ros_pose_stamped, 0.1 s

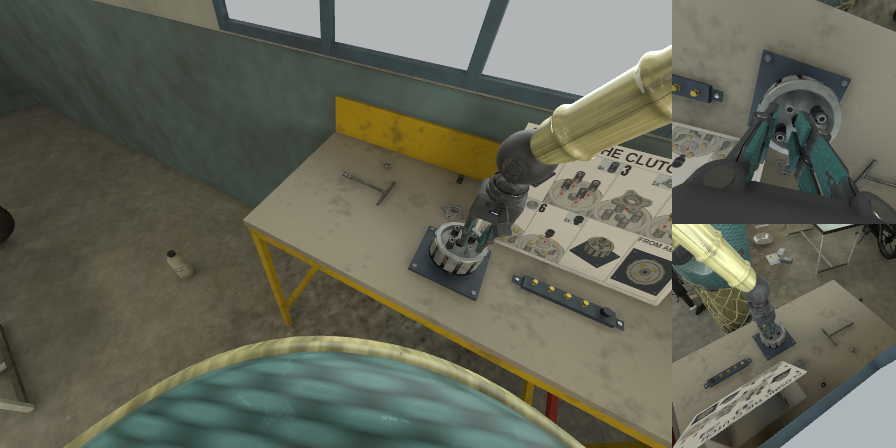R 559 -239 118, 6 -2 -100, 37 93 0, 24. Base. Camera 127 11 637, 63 10 -77, 15 -99 0
pose: {position: {x: 0.5590, y: -0.2391, z: 0.1183}, orientation: {x: 0.189, y: 0.982, z: -0.005, w: 0.031}}
gripper: {position: 0.0238}
base: {forward: 0.0000, left: 0.0000, turn_left: 0.000}

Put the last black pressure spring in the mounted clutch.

pose: {position: {x: 0.5719, y: -0.2329, z: 0.1413}, orientation: {x: 0.189, y: 0.981, z: -0.005, w: 0.031}}
gripper: {position: 0.0458}
base: {forward: 0.0001, left: 0.0000, turn_left: 0.000}
